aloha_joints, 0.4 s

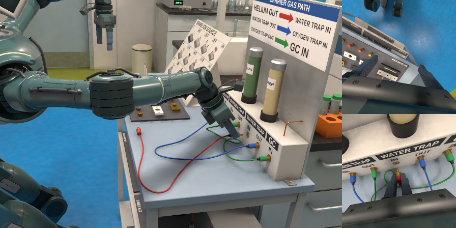R joints 114 61 -118 89 -106 57 51, 605 -420 54, 57 -16 -80, -29 -96 -1, 13. L joints 133 44 -110 98 121 -97 50, 430 214 189, 0 0 -100, 0 100 0, 110. Torso joints 281. Base. Camera -19 -1112 512, 46 79 -41, 87 -48 5
[2.313, 0.772, -1.917, 1.711, 2.106, -1.695, 0.880, 1.00, 1.984, 1.061, -2.066, 1.549, -1.848, 0.992, 0.891, 0.12, 0.281, 0.000, 0.000, 0.000]

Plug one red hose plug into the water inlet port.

[2.312, 0.772, -1.917, 1.710, 2.106, -1.695, 0.880, 1.00, 1.953, 1.015, -2.053, 1.460, -1.824, 0.966, 0.851, 0.00, 0.281, 0.000, 0.000, 0.000]
